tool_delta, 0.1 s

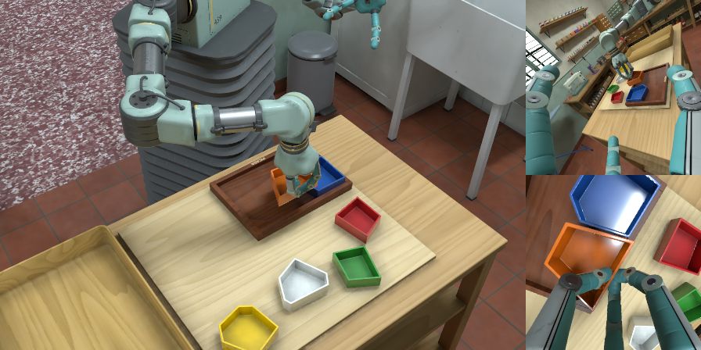R 81 939 940, 12 98 14, 58 5 -82, 0, tips 0 -10 146, 6 4 145, -5 5 146. L 239 743 1346, -37 7 -93, -92 11 37, 142, tips 0 82 147, 71 -41 147, -71 -41 147. Base. Camera 1038, 0 69 72, 100 0 0

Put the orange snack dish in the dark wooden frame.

R497501515502501500531t500526483i471482473m528481473 L500500500 B500500500
